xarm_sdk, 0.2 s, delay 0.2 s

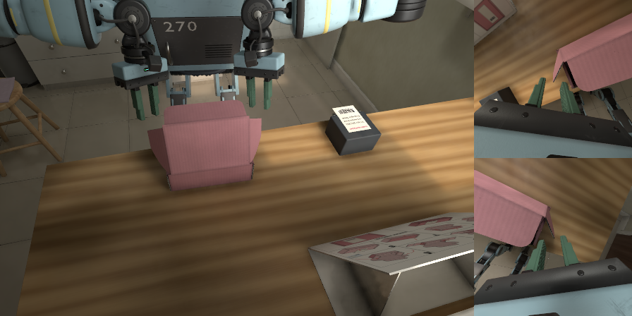R 397 -135 216, 31 -3 -95, 64 -73 23, 30. L 383 141 216, 29 7 -96, -52 -82 -22, 30. Base. Camera 944 2 683, -63 10 -77, 12 99 3
right.set_servo_cartesian([397.1, -134.6, 215.6, 166.4, -12.2, 44.0])
right.set_gripper_position(229)
left.set_servo_cartesian([382.5, 141.1, 215.8, -167.3, -11.6, -35.1])
left.set_gripper_position(230)
base.move(0.0, 0.0, 0.0)

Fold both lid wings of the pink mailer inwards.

right.set_servo_cartesian([401.6, -135.7, 202.7, 166.2, -12.6, 45.7])
left.set_servo_cartesian([385.3, 141.9, 202.7, -167.0, -11.9, -37.6])
